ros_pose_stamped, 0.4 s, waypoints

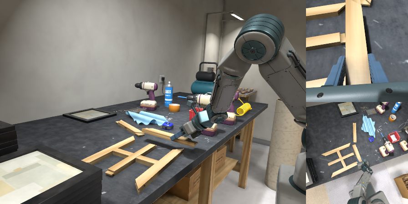R 575 -50 68, 77 -8 -63, -10 -100 1, 38. Base. Camera 202 787 402, 50 -84 -20, -85 -52 3
pose: {position: {x: 0.5750, y: -0.0500, z: 0.0678}, orientation: {x: 0.903, y: -0.042, z: 0.427, w: 0.025}}
gripper: {position: 0.0377}
base: {forward: 0.0000, left: 0.0000, turn_left: 0.000}

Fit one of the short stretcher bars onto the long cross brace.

pose: {position: {x: 0.5971, y: 0.0965, z: 0.0680}, orientation: {x: 0.904, y: -0.027, z: 0.427, w: 0.014}}
gripper: {position: 0.0277}
base: {forward: -0.0001, left: 0.0000, turn_left: 0.000}
